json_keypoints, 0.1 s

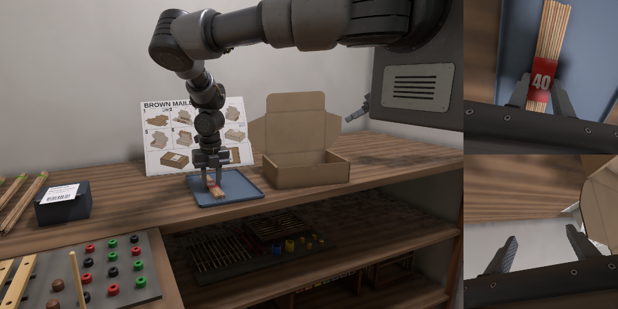R 555 -225 185, 73 37 -57, -46 89 0, 79. L 569 351 18, 12 -1 -99, -11 -99 0, 34. Base. Camera -283 647 362, 88 -39 -26, -41 -91 -4
{"right": {"points": [467.2, -270.1, 253.5, 577.2, -269.3, 184.6, 532.0, -181.1, 184.7]}, "left": {"points": [554.4, 352.6, 137.2, 565.6, 324.2, 18.1, 571.7, 377.5, 18.0]}, "base": [0.0, 0.0, 0.000]}

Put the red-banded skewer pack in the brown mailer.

{"right": {"points": [467.1, -270.0, 253.6, 577.1, -269.2, 184.7, 531.9, -181.1, 184.7]}, "left": {"points": [554.2, 352.8, 137.2, 566.0, 328.1, 18.1, 571.2, 374.0, 18.1]}, "base": [0.1, 0.0, 0.000]}
